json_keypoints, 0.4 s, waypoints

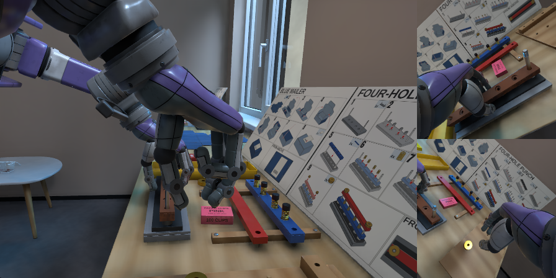R 487 -252 133, 0 0 -100, 96 28 0, 20, tips 15 29 124, 24 64 125, 7 64 125, -10 40 66. L 460 -1 50, 0 0 -100, -100 2 0, 36, tips 15 -21 124, 24 -72 125, 6 -72 125, -10 -40 66. Base. Camera 448 -521 247, 18 97 -19, 98 -18 4
{"right": {"points": [487.0, -252.3, 252.7, 468.2, -257.6, 132.6, 506.7, -246.4, 132.7], "thumb": [15.0, 29.4, 124.0], "index": [23.9, 64.3, 125.4], "middle": [6.6, 64.5, 125.1], "ring": [-9.8, 40.3, 65.8]}, "left": {"points": [460.1, -1.4, 170.2, 431.9, -0.6, 50.3, 487.5, -1.7, 50.1], "thumb": [14.7, -21.5, 124.2], "index": [23.8, -72.3, 125.1], "middle": [6.0, -71.7, 125.2], "ring": [-10.0, -40.4, 65.9]}, "base": [0.0, 0.0, 0.000]}

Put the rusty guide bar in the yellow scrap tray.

{"right": {"points": [486.8, -252.2, 252.6, 467.8, -257.6, 132.5, 506.6, -246.2, 132.7], "index": [23.8, 64.7, 125.3], "ring": [-9.8, 40.8, 65.5]}, "left": {"points": [460.2, -1.3, 170.3, 440.6, -0.6, 50.4, 478.9, -1.4, 50.3], "thumb": [14.8, -28.9, 124.3], "index": [23.9, -63.7, 125.2], "middle": [6.0, -67.5, 125.3], "ring": [-10.1, -40.9, 65.6]}, "base": [-0.1, 0.0, 0.000]}
